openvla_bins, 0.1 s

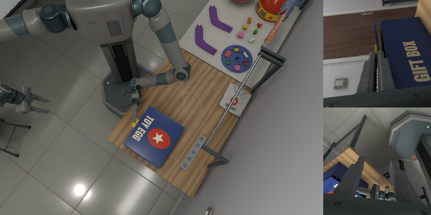R -634 -6 1255, 33 22 92, -17 -94 29, 51. L -178 86 1486, -3 96 -27, -6 27 96, 4. Base. Camera 1586, 1 -30 -95

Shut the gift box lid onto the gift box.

128 128 128 128 128 128 101 128 129 131 126 130 127 9 128 128 128
